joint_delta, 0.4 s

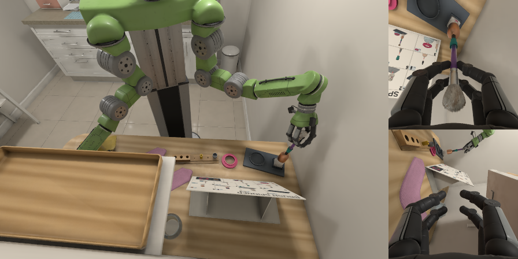R joints 55 -22 90 5 141 -154 -40, 417 -289 973, 45 89 -9, 16 2 99, 25, tips 18 -21 146, 18 21 147, -18 21 147, -18 -21 146. L joints 35 1 81 42 63 -128 -78, 561 442 1062, 43 -4 -90, 11 99 1, 7, tips 18 12 146, 18 -11 146, -18 -7 144, -18 3 144. Torso joints 722. Base. Camera 795 -89 1706, -57 16 -81, 31 95 -3

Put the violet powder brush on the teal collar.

R500500500500500500500499t500501500i500501500m500500500r500501500 L500492489510490514488493t500484493i500522489m500516492r500484491 B500500500
